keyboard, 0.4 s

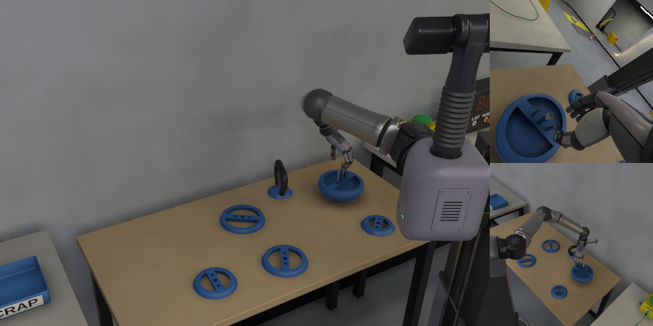R 333 966 1657, -1 98 17, 76 12 -64, 37, tips 12 15 105, 17 64 106, 3 64 105, -10 65 102. Base. Camera 1899, 0 51 86, 100 -1 0

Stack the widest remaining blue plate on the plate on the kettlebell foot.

> a66 f10 s27 k1 q25 l1
